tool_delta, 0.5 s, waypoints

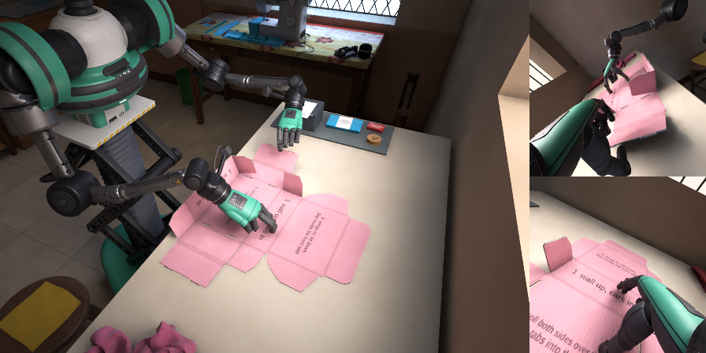R -29 679 585, 15 97 21, 90 -5 -43, 96, tips 14 -10 122, 24 104 125, 7 102 126, -10 40 66, -21 39 59. L 58 650 867, -8 95 -31, 22 32 92, 30, tips 16 -16 107, 16 -78 108, 6 -44 74, -10 -40 66, -21 -39 59. Base. Camera 697, 0 66 75, 100 0 0

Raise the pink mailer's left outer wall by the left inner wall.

R498497515503500500498t499504500i500500500m499501501r500500500l500500500 L505483532503500500495t500496499i500504500m500500500r500500500l500499500 B500500500
